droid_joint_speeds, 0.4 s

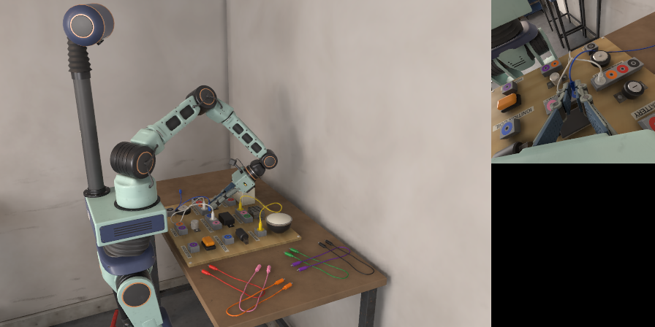R joints -32 65 -32 88 -138 -93 -3, 356 161 85, -76 21 -62, 27 96 0, 11. Torso joints 451. Base. Camera -218 -1410 873, 39 85 -35, 91 -42 -1

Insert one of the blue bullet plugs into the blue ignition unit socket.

[0.03, 0.07, 0.03, -0.06, 0.01, 0.00, -0.02, 1.00, 0.000, 0.000, 0.000, 0.000]
